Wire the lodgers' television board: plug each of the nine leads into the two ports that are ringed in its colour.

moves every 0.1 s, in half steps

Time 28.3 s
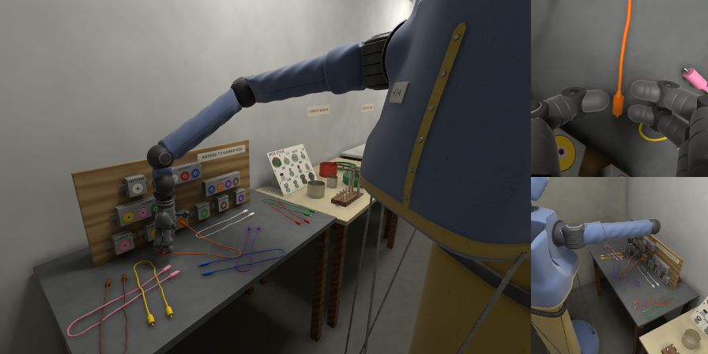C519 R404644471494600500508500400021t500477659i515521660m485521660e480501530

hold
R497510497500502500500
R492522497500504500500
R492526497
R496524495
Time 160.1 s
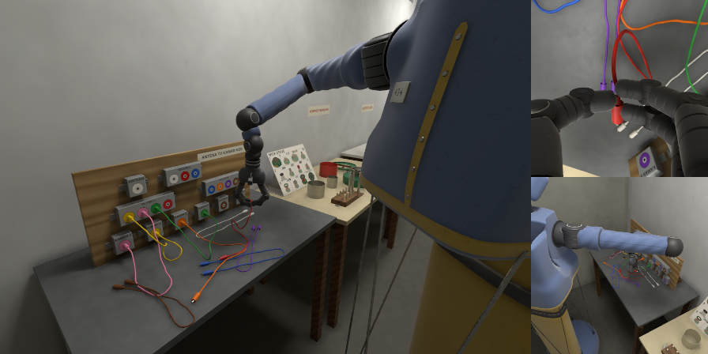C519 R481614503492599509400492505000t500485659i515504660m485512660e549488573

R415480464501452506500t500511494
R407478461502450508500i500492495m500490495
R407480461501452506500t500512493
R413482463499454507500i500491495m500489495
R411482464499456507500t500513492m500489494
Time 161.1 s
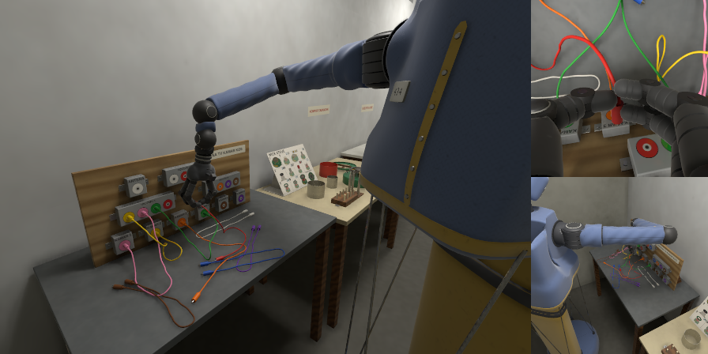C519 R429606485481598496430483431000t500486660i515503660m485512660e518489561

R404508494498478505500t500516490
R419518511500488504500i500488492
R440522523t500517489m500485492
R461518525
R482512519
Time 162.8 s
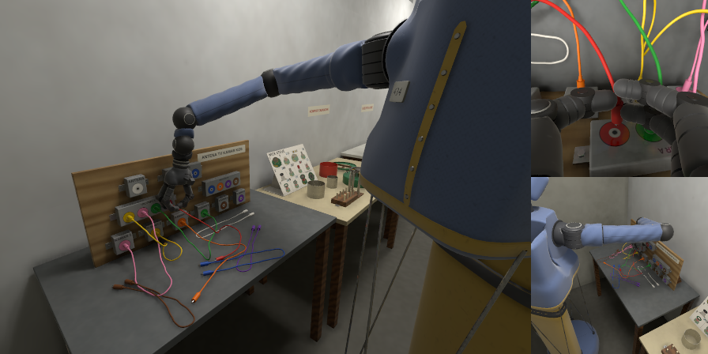C519 R408612489479597493438481424000t500486660i515503660m485512661e508491555

R494494505497510499500
R492494506497510499500
R495494504499508498500
R495494503
R493496503500502500500
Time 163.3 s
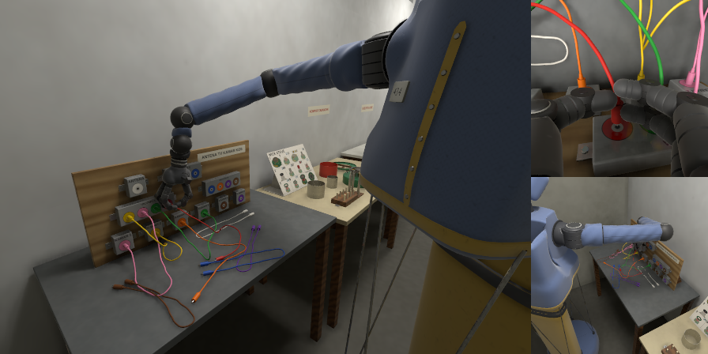C519 R406612491480598493433481429000t500486660i515503660m485512661e507492555

R492496506
R491496509
R491496509t500514491m500488494
R489496510t500516489i500489492m500486492
R487496510t500518488i500487491m500484492
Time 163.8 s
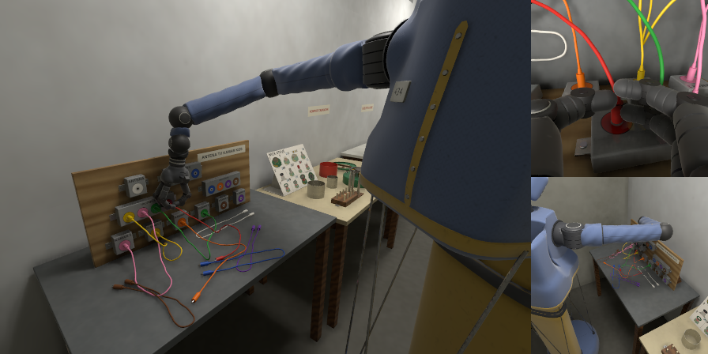C519 R404612492480598493432481429000t500486660i515503660m485512660e507492554

R489496510t500520486i500485490m500482490
R491496509t500522484i500484488m500481489
Rt500524482i500482487m500479488
R496496506
R499496503e497494499
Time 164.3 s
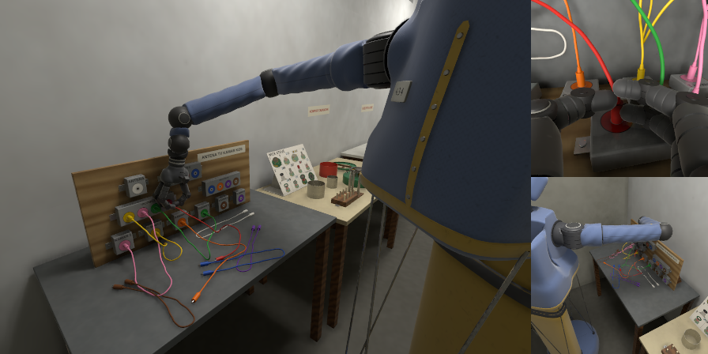C519 R404612493480598493432481429000t500486660i515502660m485512660e507492554

R501496502
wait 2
Ri500483487
Rt500517488i500491492m500486492
Rt500503495i500507497m500499497
Rt500493499i500518500m500508500
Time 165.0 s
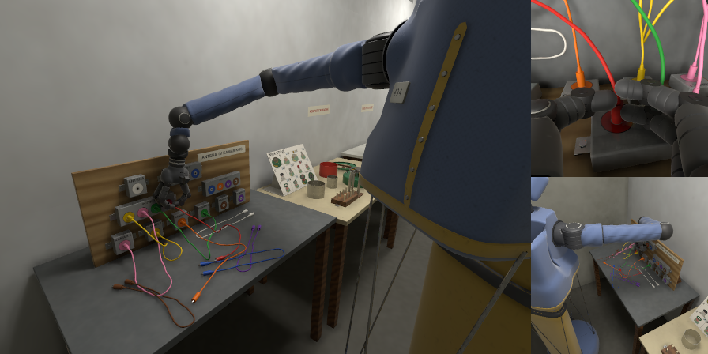C519 R404612493480598493432481429001t500485659i515506659m485513659e506491554

Rt500491499i500519500m500510500
R500494500t500490500i500515501m500510501
Rt500495500i500506500m500505500
Rt500499500i500501500m500501500
R505492496
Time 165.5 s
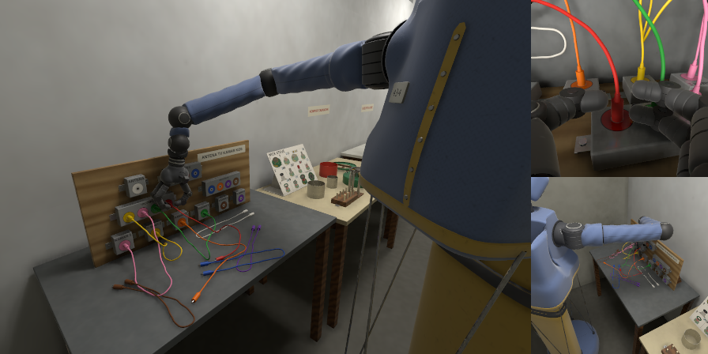C519 R403611493480598493432481429023t500476658i515522660m485522660e506491554

R514478491
R530462484
R557458461500498500500
R579466442499494498500
R591486440501478497500
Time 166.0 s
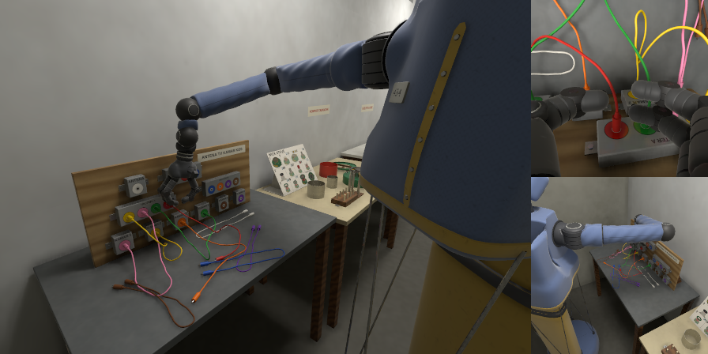C519 R416604484480598492435481426022t500477658i515522660m485522660e511489557

R593504448505460496500
R589518459506450493500e512502508
R583526464506444493500e506500504
R580532468506440493500e503506501
R578532468506438495500e499510498
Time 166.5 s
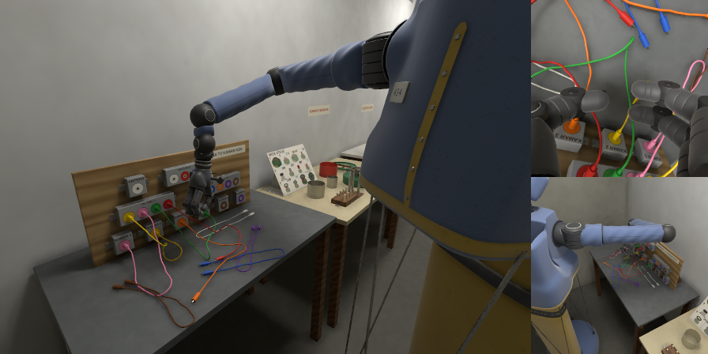C519 R439611474489599491478488403022t500477658i515522660m485522660e514489559

R574534470507438497500e497510497
R572536471507438497500
R571542472508438498500
R565552474508440498500
R553566480507444501500
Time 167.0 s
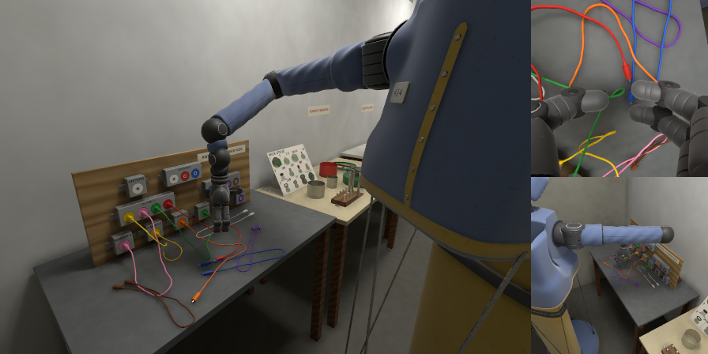C519 R457623467495600494535496406022t500477658i515522660m485522660e512493557

R537576485507448501500e477526484
R523576492505458502500
R509568496503470503500
R506556499
R504540498500496500500
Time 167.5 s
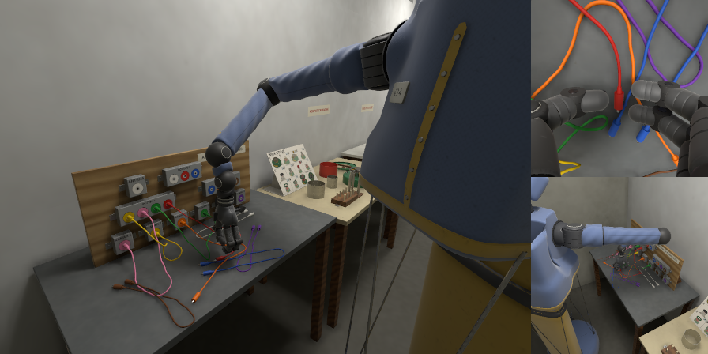C519 R461642466496600496559500420022t500477658i515522660m485522660e506501553

R504520498
R502504499
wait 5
R501496497
hold
hold
hold
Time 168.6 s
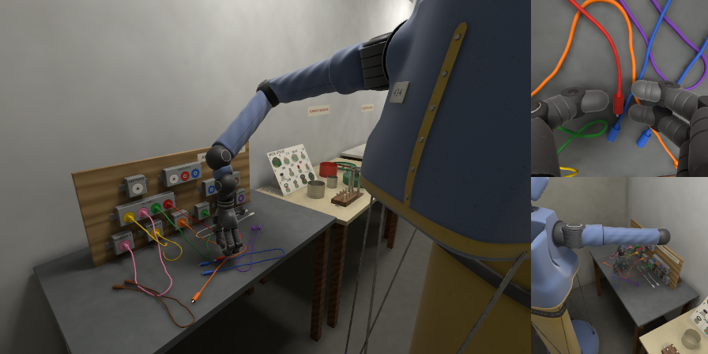C519 R461644465496600496560499420022t500477658i515522660m485522660e505502552

R495512498
R488526497501498502500
R489528496
R495522498500502500500
R494512507500512500500e499504498
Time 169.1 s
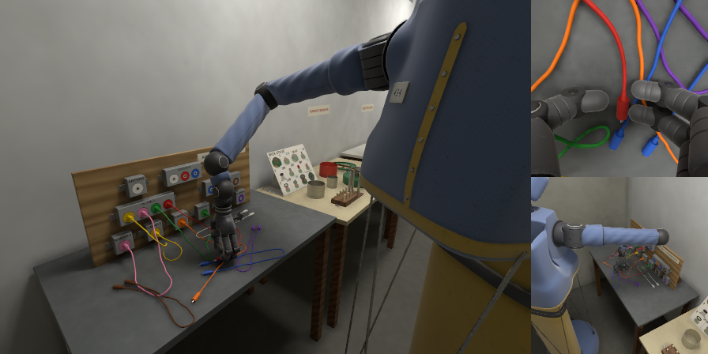C519 R458650465496600496560500420022t500477658i515522660m485522660e503505550

R491502515500522500500e504496505
R490496520500528500500
R491498519501526502500
R495502509501516502500
R502504499
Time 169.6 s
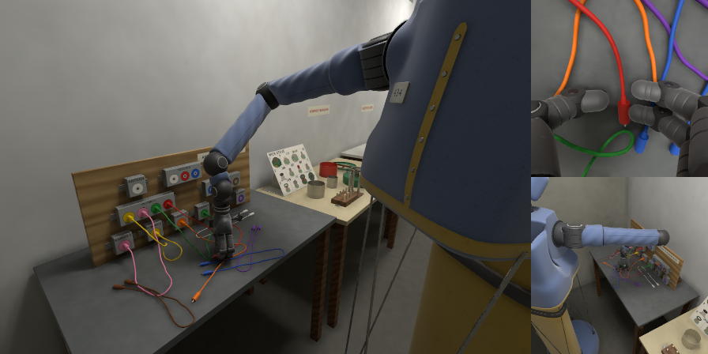C519 R456651470495600497543500410022t500477658i515522660m485522660e505505551

R503504497
R503502497
R504500498
Ri500499501
hold
hold
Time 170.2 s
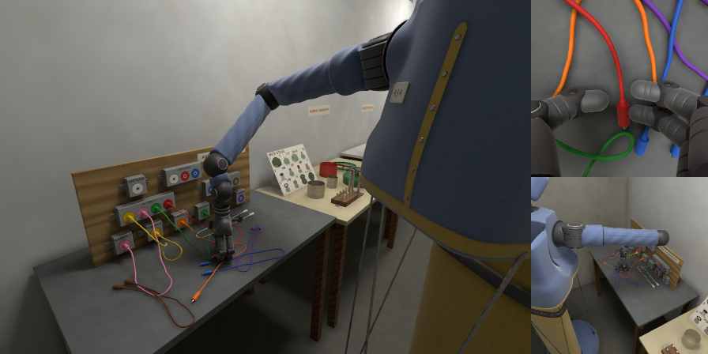C519 R456652469495600497542500409022t500477658i515521660m485522660e504506551

R501496497i500500501
R499494498
R499498498
R501502497
hold
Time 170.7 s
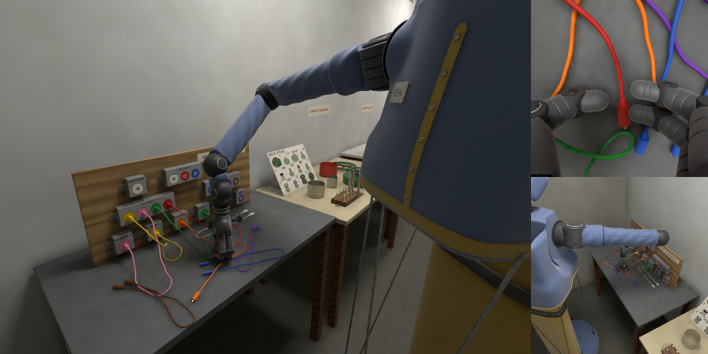C519 R455652469495600497542500409022t500477658i515521660m485522660e504506550

R501500497i500501501
hold
Ri500502501
hold
R499496498
R498494496i500502502
R498496496
R498500496
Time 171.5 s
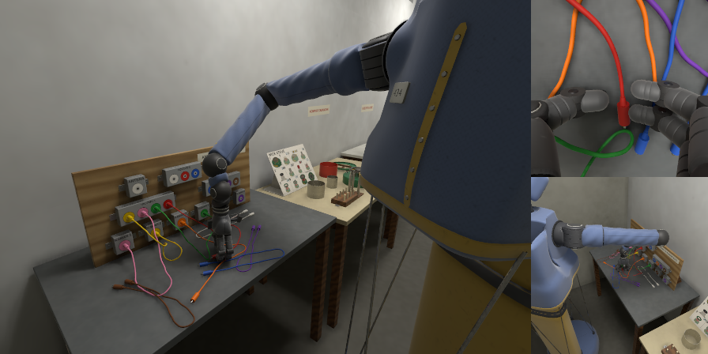C519 R455652469495600497542500409022t500477658i515522661m485522660e504506550

R499502498500500500500
hold
hold
Rt500505500i500495500m500495500
hold
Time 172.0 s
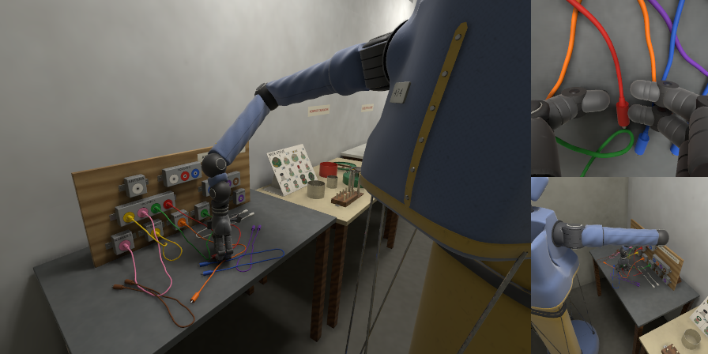C519 R455652469495600497543499409018t500479658i515519660m485520660e503506550

Ri500495500m500495500
Rt500503500i500495500m500501500
Rt500503500
Rt500503500i500496500
Rt500504500i500496501
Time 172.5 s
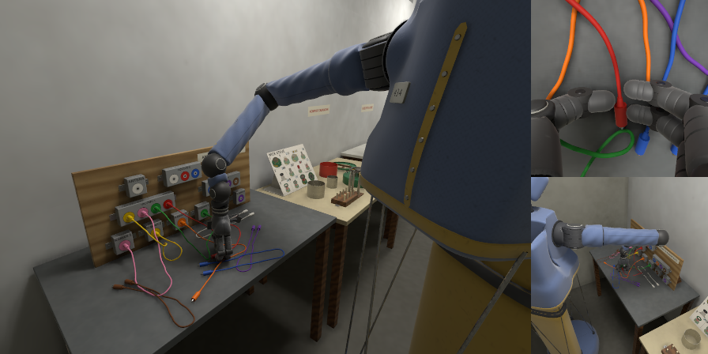C519 R454652469495600497542499409010t500484658i515513659m485519660e503506550

Rt500504500i500496501
Rt500504500i500496501
Rt500504500i500495500
Ri500495500
Rt500498500i500495500
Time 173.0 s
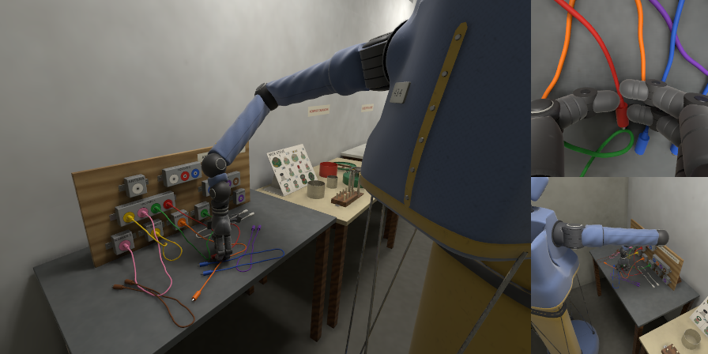C519 R455652469495600497542499409003t500489659i515509660m485520660e503506550

Ri500495500
Ri500495500
Rt500503498i500498499m500497499
hold
R502490499
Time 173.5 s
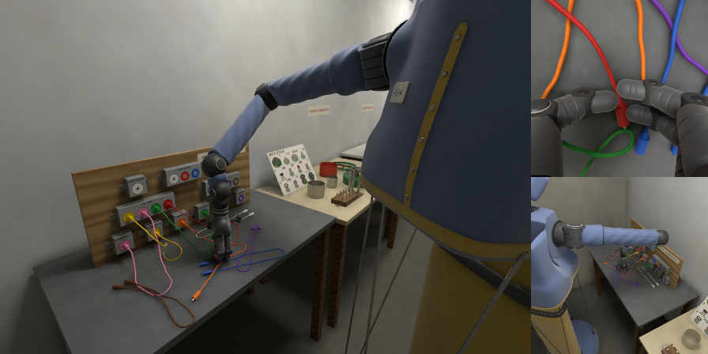C519 R455652469495600497542500409003t500487658i515506660m485519660e503506550

R502472499
R502448499500504500500
R500422500500510500500i500498499e516468517
R497406503501518502500e517456518
R496400506501528502500
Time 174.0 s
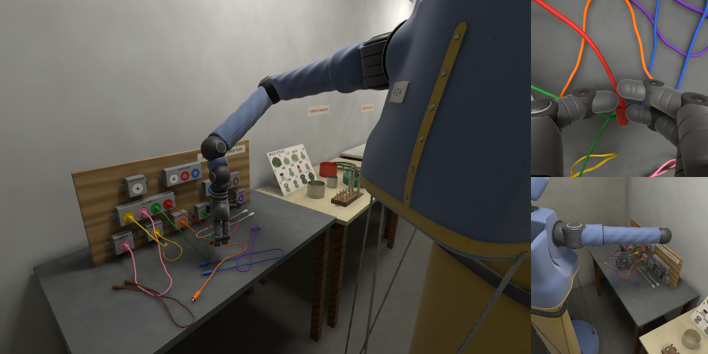C519 R454634470493600498533500406002t500487658i515507660m485518660e507499554

R492400510500536500500t500503499
R487402515500542500500
R484406518500544500500t500504498i500497498m500498499
R481410522501546502500m500497499
R478414528503546501500t500504498i500496498e513468509
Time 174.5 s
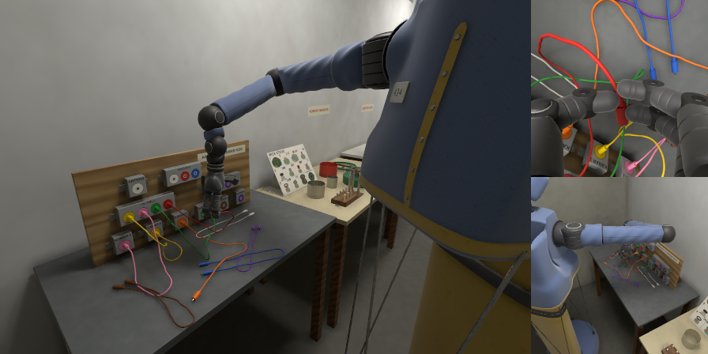C519 R450609475491600500494500400001t500488658i515507660m485518660e514490559

R476418533502546499500t500505498
R471418538503546501500t500505497m500497498
R471422542503544501500t500506497i500495497m500496498
R468424546503542501500i500494497
R464426552503542501500m500496499
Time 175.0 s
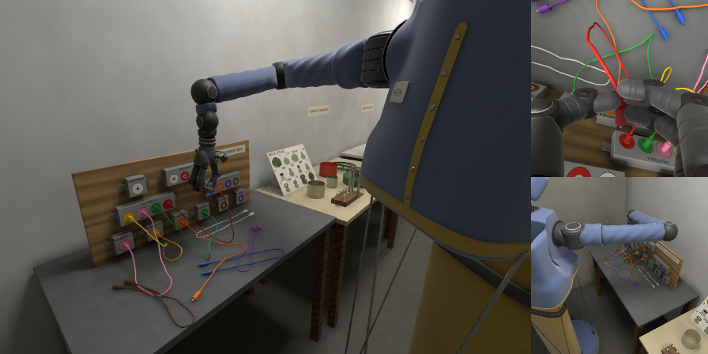C519 R441588487491599505454500411000t500489658i515507660m485517659e518483561

R455440556503538501500t500507496i500493496m500495498
R443464564503532501500e500488500
R443492562503522501500t500508495i500492496m500495498
R446512554
R455522541t500508495i500491496m500494498
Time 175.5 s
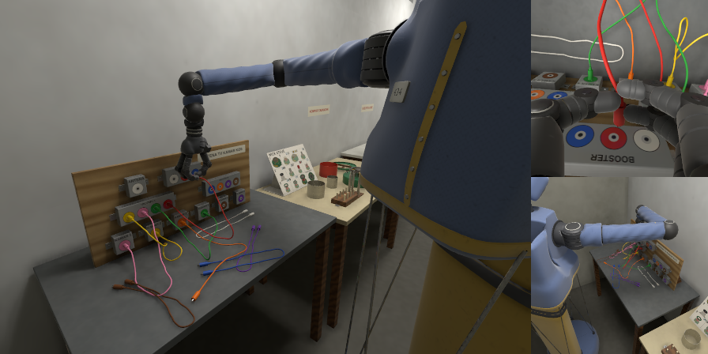C519 R427584503492599507436500423000t500490658i515507660m485515659e518481561

R467520529
R483512516t500509495i500491495m500494497
R495502504501500502500t500510494i500490495m500494497
hold
Rt500511494i500489494m500493497
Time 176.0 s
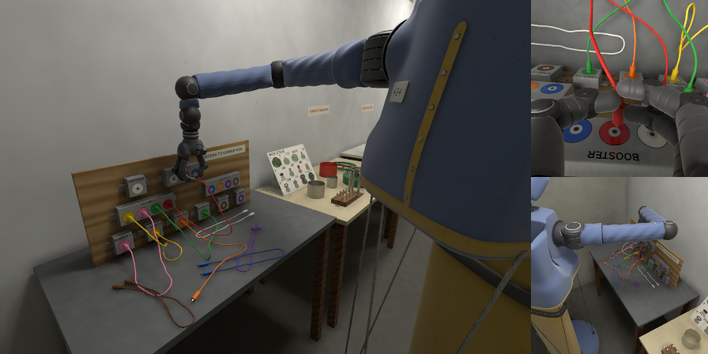C519 R423587507492599507437500423000t500490658i515506661m485515659e517482560

Rt500511493
Rt500512492m500492496
R501496502i500488493
R500496504499500498500t500513492m500491496
R500496504t500513491i500487492
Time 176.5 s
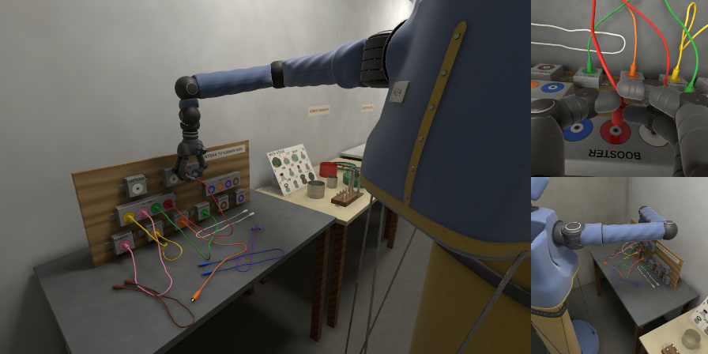C519 R423587507492599507437500423000t500490659i515506661m485515659e517482560

R501494502499502498500m500491495
R499494503t500514491i500486492m500490495
R495496504t500514490
R494496507t500515490i500486491m500489495
R493496508i500485491
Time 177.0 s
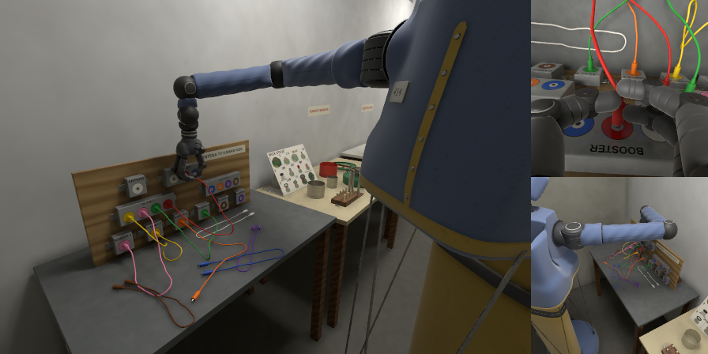C519 R422587509493600507436501423000t500490659i515506661m485515659e516482560

R491496509t500516489m500488494
R489498510
R488498512t500517488i500484490
R486498513m500487493
Re497476497
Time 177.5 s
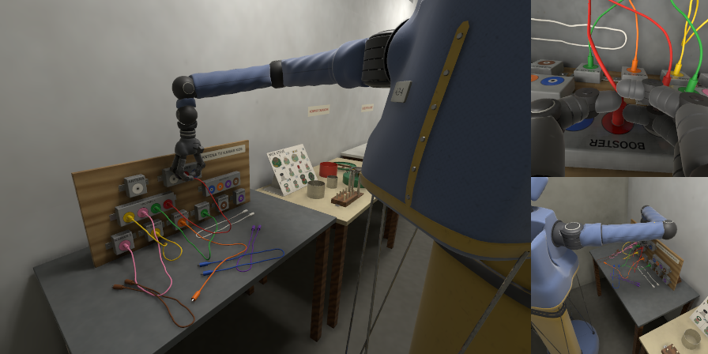C519 R420587510493600507436501423000t500490659i515506661m485515659e515482560

R491496509t500518487i500483489
R492496506m500486492
R496496502
R500496500
Rt500519486i500482488m500485492
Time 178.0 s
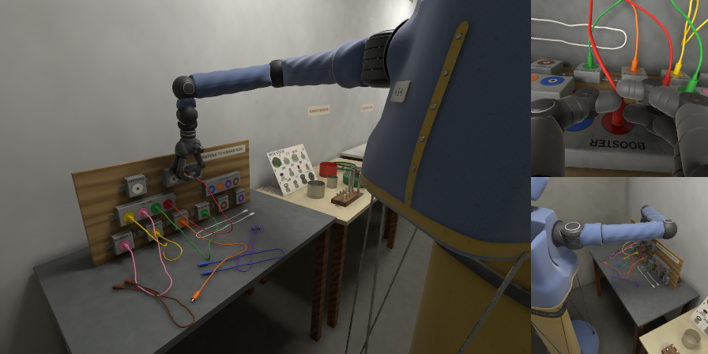C519 R420587510493600507436501423000t500490659i515506661m485515659e515482560

R500496500500500500500
Rt500520485i500481487m500484491
hold
Rt500521484m500483491
Ri500480487
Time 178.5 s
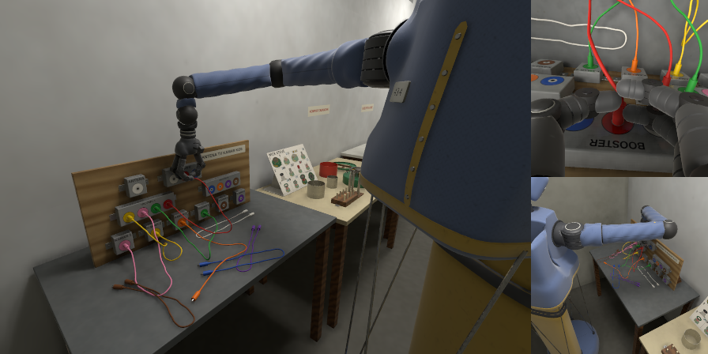C519 R420587510493600507437501423000t500490659i515506661m485515659e515482560

Ri500480486m500483490
Rt500522483
hold
Rm500482490
hold
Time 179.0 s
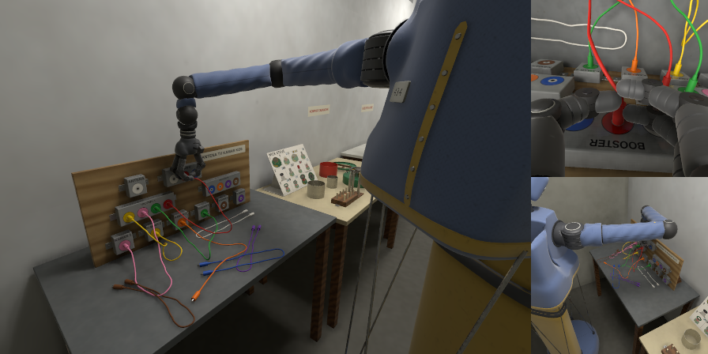C519 R420587510493600507436501423000t500490659i515506661m485515659e515482560

hold
hold
Rt500521484i500480487m500483491e499482498
Rt500513489i500489491m500489493
Rt500498497i500505497m500499498
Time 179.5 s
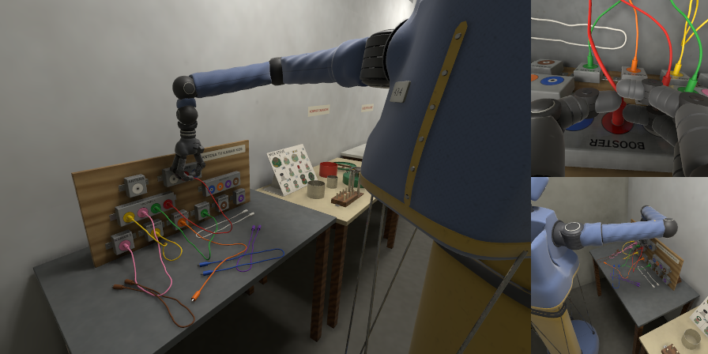C519 R420587510493600507437501423000t500490659i515506661m485515659e515479560

Rt500488500i500515499m500506500
Rt500486501i500516500m500507501
R500496500t500486502i500513501m500507502
Rt500493501i500505500m500503501
Rt500499500i500501500
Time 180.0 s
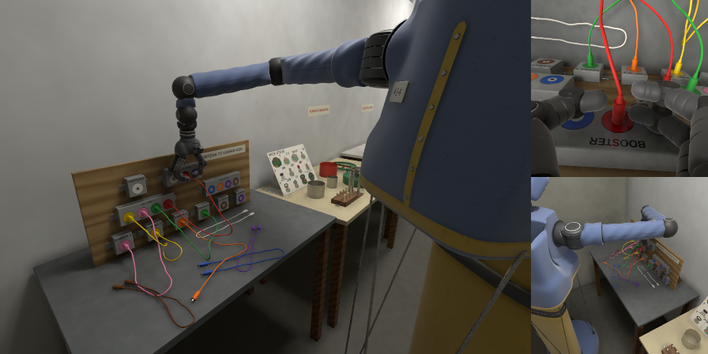C519 R420587511493600507436501423024t500475659i515522660m485521660e515479560

R506492495t500502500
R516474486
R533458476e514476507
R565456459500502500500e526474512
R591466454500508500500
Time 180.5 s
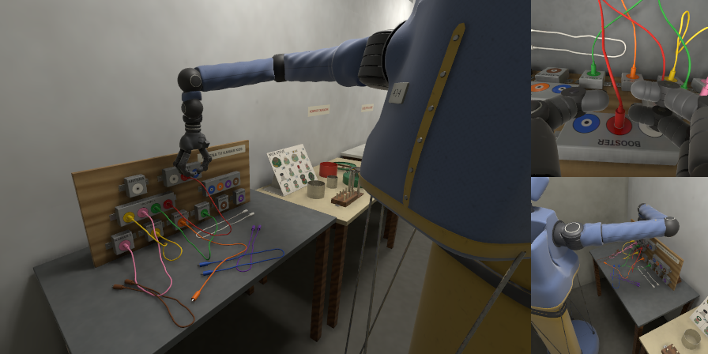C519 R429580505492599507435500424022t500477659i515522660m485521660e519475561

R607486484497520499500
R606504524497532499500
R592520552497540499500
R577526561497542499500
R570530567497546499500
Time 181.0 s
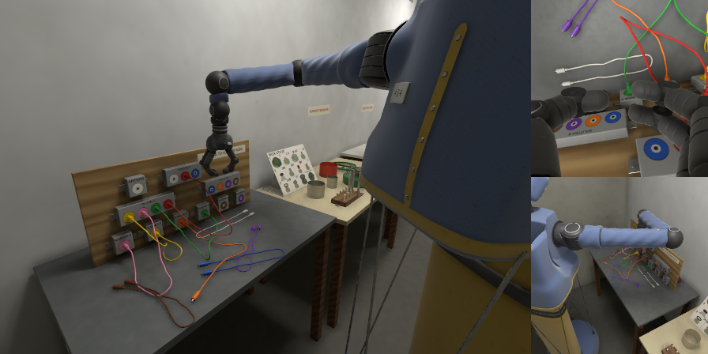C519 R452583512494600507416498445022t500477659i515522660m485521660e540480570

R570530571498550501500
R567532573499552503500
R565536574499554503500
R560540573499556503500
R556546573499556503500
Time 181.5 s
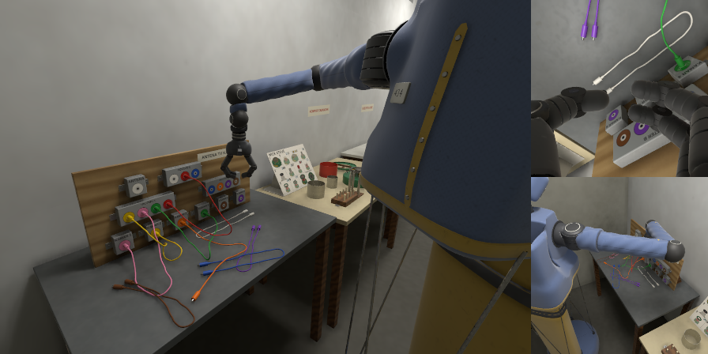C519 R470595534495600508400496497022t500477659i515522660m485521660e564485576

R543558568499554503500
R529570564499554503500
R515584552500552504500
R506594537502550504500
R505604520502546504500
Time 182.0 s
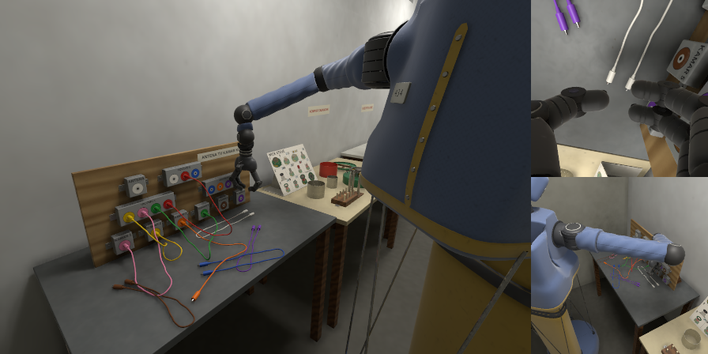C519 R475617549498600509411494545022t500477659i515522660m485521660e569486577

R502606510502544504500
R503598503502536504500
R504586498502526504500
R505568497500514504500
R505550496
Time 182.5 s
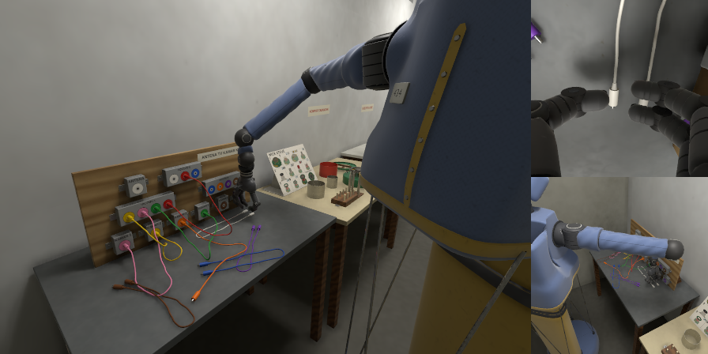C519 R476642550498599510425492566022t500477659i515522660m485521660e557488575

R503526497
hold
hold
hold
hold
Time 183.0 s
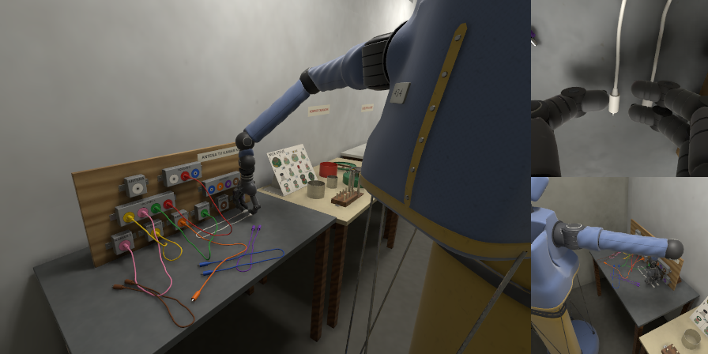C519 R476644550498599510425492565022t500477659i515522660m485521660e555489574

R504510498500502500500
R506522499500506500500
R507526501
R507524501
R507518501
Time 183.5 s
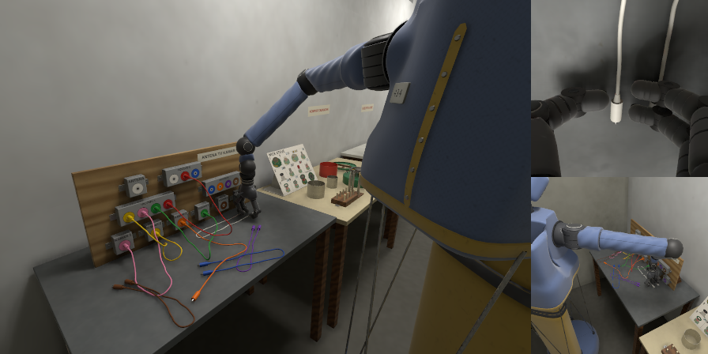C519 R477650550498599510427492567022t500477659i515522660m485521660e552490574

R506512499
R504504498
hold
hold
Rt500501500i500499500m500499500
Rt500504500i500495500m500495500
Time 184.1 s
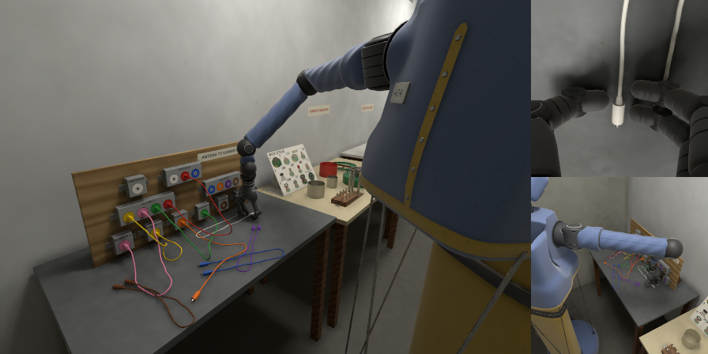C519 R477652550498599510427492567021t500477658i515522660m485521660e551490573

hold
Rt500504500i500495500m500496500
Rt500503500i500495500m500496500
Rt500503500i500495500m500496500
Rt500503500i500495500m500496500
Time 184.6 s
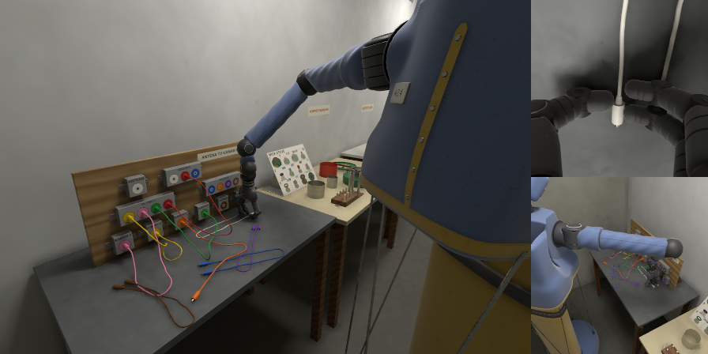C519 R477652550498599510427491567009t500483658i515514660m485515659e551490573

Rt500504500i500495500m500496501
Rt500504500i500495500m500496501
R502498499t500499500i500495500m500501501
Rt500503498i500498499m500497499
R502486499t500504497i500498498
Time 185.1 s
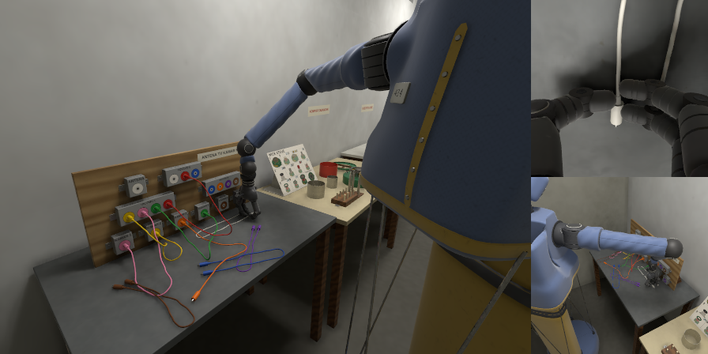C519 R477652550498599510427491567003t500485659i515508660m485512660e551490573

R502464499t500504498
R505434497500498500500t500505498
R515410493502496499500i500498499m500496498
R531398486501492497500t500505497
R550396475499488498500t500506497i500497499m500495498
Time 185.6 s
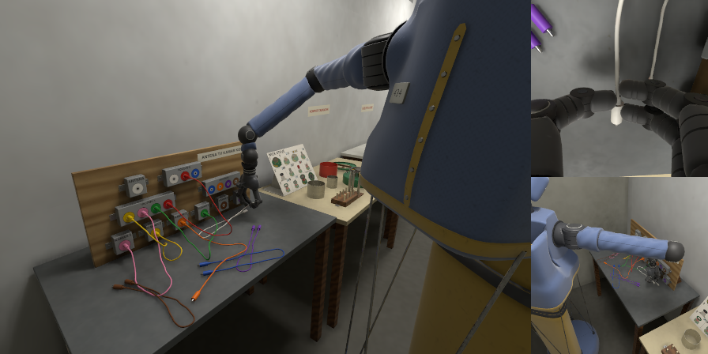C519 R479637550497599511425491566002t500486659i515508659m485512660e564486576

R566404467499486498500
R574410464499484498500e595490505
R567412454499482498500t500507495i500496498m500493497e581498500
R556414439500482496500e554498503
R537418423500480496500t500509495i500495498e518496501
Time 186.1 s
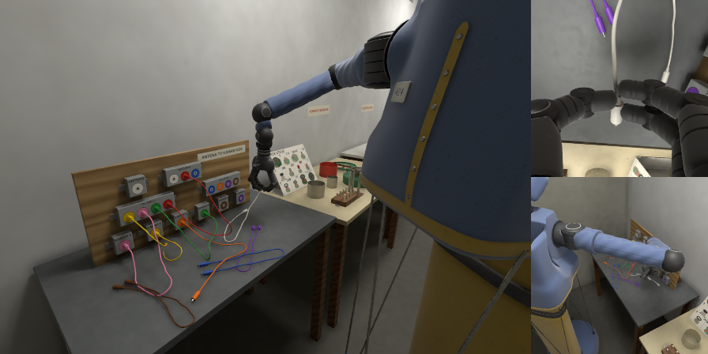C519 R497610538496599510415492553001t500486659i515507659m485512660e587483577

R516424411500480496500e488500503
R499430403500478496500t500510494i500495497m500492496e457504502
R485434401500478496500
R485452425498484496500t500511493i500494496m500491496
R491474458499490498500
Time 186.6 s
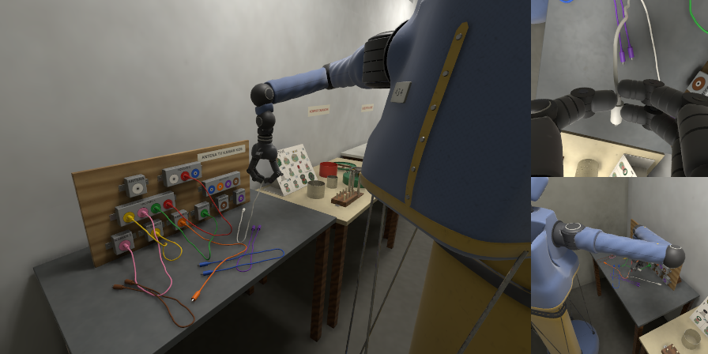C519 R497593516496599510407493536001t500486660i515507659m485512660e577483577

R497488479
R500490485499498498500t500512492i500493496m500489495
R499490483499496498500
R497490484
R497490484500498500500t500514491i500492495m500488494
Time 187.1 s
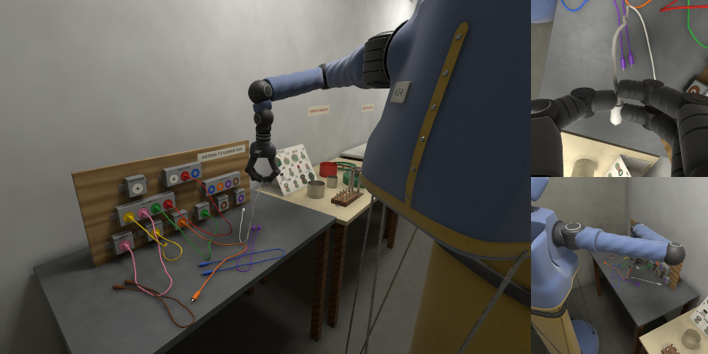C519 R495590512497600509406494533000t500486660i515506659m485512660e572483577

R498490486500496500500
R498490486
R498490486500498500500t500515490i500491495m500487494
R497490484500498500500
R499490483500496500500
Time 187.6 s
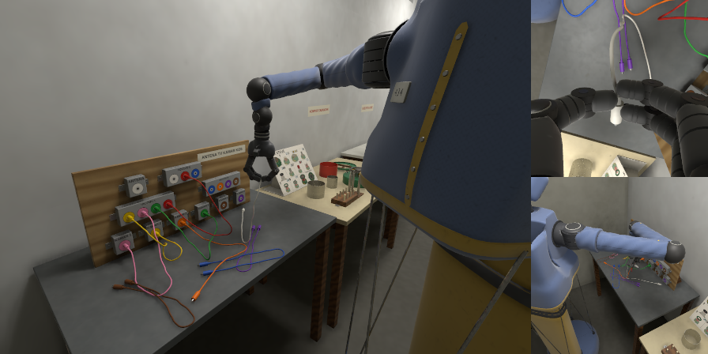C519 R494589509496600509405494531000t500486660i515506659m485512660e568483576

R499490483t500517489i500490494m500485493
R498490486500496500500
R498492486
R500492487499498498500t500518487i500489493m500484492
R499492489500498500500
